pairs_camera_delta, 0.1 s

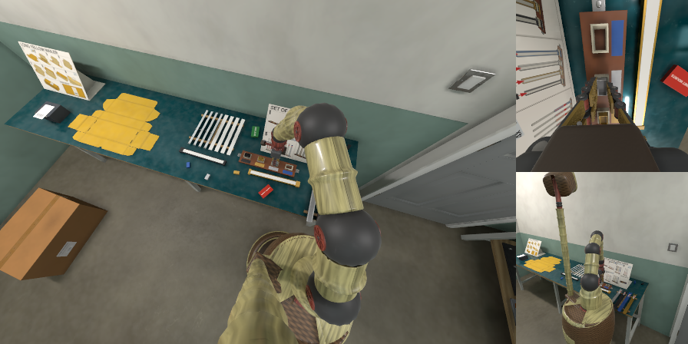R 104 -64 1050, 1 40 92, -29 88 -38, 19. Base. Head 31 66. Camera 1723, 0 -40 -92

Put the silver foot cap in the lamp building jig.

position x=+0 y=+0 z=+0 rotation rx=-0.2 ry=+0.1 rz=+0.0 grip=+13 | base forward=+0 left=+0 turn_left=+0.0
